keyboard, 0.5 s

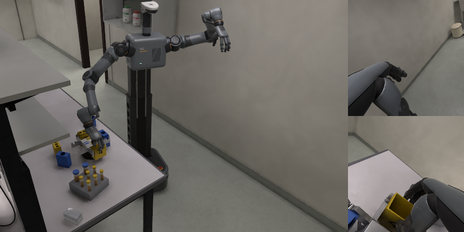R -412 1121 1399, 0 100 2, 69 1 -72, 41, tips 16 19 123, 26 76 125, 6 76 124, -14 43 56. L 335 579 1830, 0 100 0, -44 0 90, 96, tips 17 13 122, 29 -106 123, 6 -107 125, -18 -107 121. Base. Camera 1238, 3 53 85, 100 -6 0

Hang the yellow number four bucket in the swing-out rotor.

R> d1 f8 x15
